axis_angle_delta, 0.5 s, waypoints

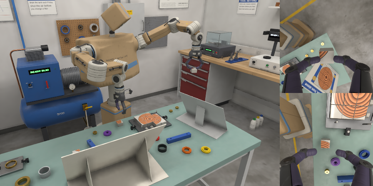R 251 -172 97, 0 0 -100, 95 -33 0, 46, tips 0 -31 130, 0 31 131. L 445 403 279, 0 0 -100, 72 70 0, 31, tips 0 25 130, 0 -23 131. Base. Camera 1073 -913 728, -60 68 -41, 75 66 -1

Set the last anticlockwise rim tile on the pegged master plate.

right position: -0.8 -1.0 -7.6; rotation: 0.34 0.48 -0.81 0.1; gripper: 4.6; thumb: 0.0 0.0 0.0; index: 0.0 0.1 0.0
left position: 0.0 0.0 0.0; gripper: 1.7; thumb: 0.0 -0.8 -0.4; index: 0.0 1.1 -0.5
base: 0.0 0.0 0.0
